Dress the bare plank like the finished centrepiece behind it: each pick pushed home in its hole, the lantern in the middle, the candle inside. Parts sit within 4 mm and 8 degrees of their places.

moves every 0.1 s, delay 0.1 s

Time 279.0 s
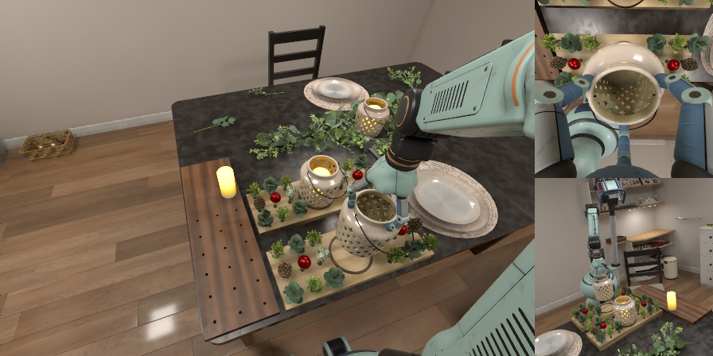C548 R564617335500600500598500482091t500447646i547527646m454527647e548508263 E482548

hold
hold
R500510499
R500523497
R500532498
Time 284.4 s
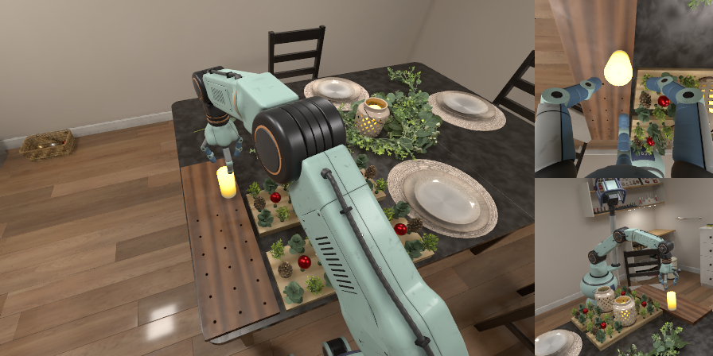C548 R464635390500600499598499482072t500456647i538522647m462522646e510558319 E482548

R492511505
R497507503
R499504501
hold
hold
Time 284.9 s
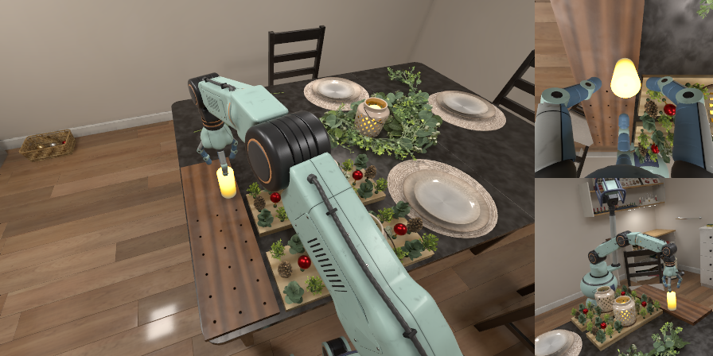C548 R462639392500600500598500482072t500456647i538522647m462522646e508562320 E482548

hold
R503510500
R504520500
R503522500
R501519500t500504500i496498500m503498500
R500514500t500504499i495497499m504497499
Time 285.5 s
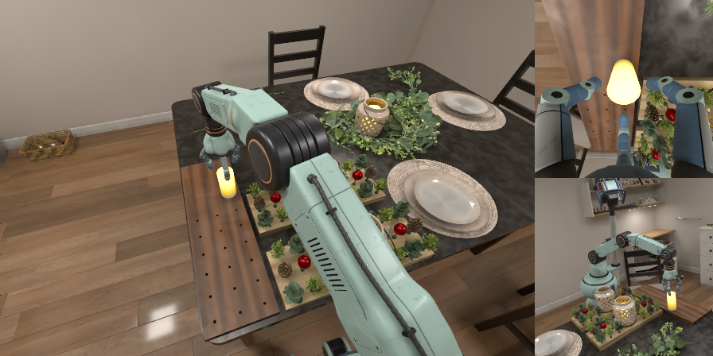C548 R463646392500600500598500482072t500456647i538522647m462522646e509563321 E482548

R500509500t500504500i497498500m503498500
R500504500t500504499i496498499m504498499
Rt500500501i500500501m500500501
Rt500499500
Rt500505500i496498500m503498500
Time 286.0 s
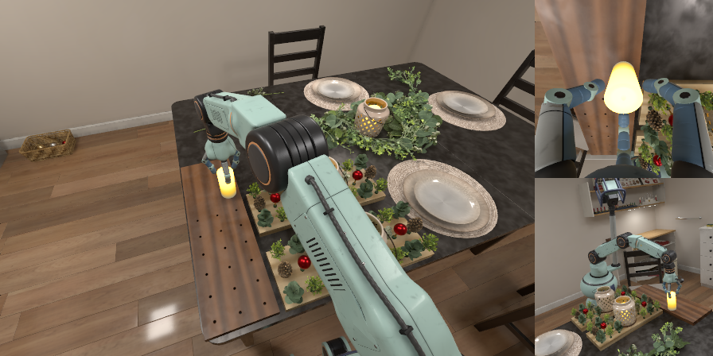C548 R463650392500600500598500482064t500460647i534520647m465520647e508564321 E482548

Rm504498500
Ri495497500m504498500
Rt500505500i496497500m504498500
Rt500500501i496497500m504498500
Rt500501500i499499500m501499500
Rt500504498i495497498m505497498
Rt500508497i491495497m509495497
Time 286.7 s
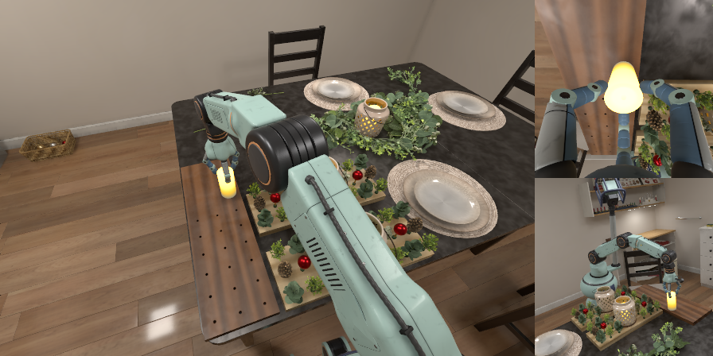C548 R463650392500600500598500482051t500466646i529517646m470517646e508564321 E482548

Ri490495497
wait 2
R500497500
R500494500
R500489500
R500483500
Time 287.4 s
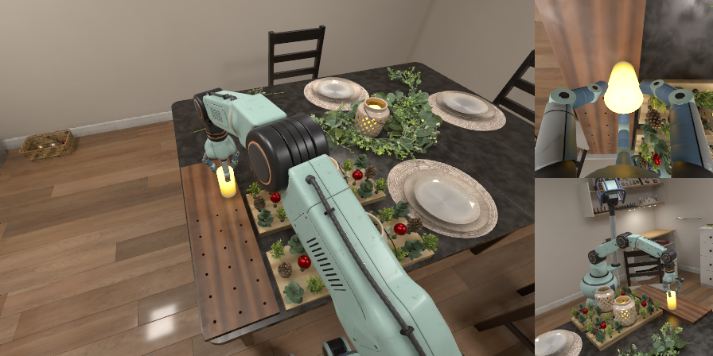C548 R463647392500600500598500482051t500467646i528517646m470517646e509563321 E482548

R503474498
R508467495
R517462490
R525462485
R533467481
